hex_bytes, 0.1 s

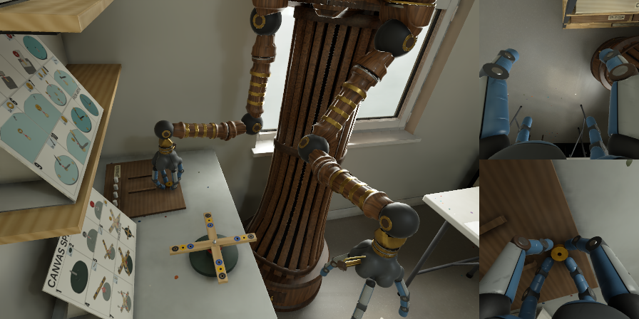R -276 837 1043, 0 100 0, 64 0 -77, 40, tips 0 -30 179, 29 0 179, 0 30 179, -30 0 179. L 403 731 468, 0 100 0, -86 0 52, 195, tips 0 110 179, 110 0 179, 0 -110 179, -110 0 179. Base. Camera 869, 4 55 84, 100 -7 0

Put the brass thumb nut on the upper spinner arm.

8037FD7FF800800800D8980081E8017EA8008018007E8801817800802800800800800800800000800800800800800800800800800800800800800800800
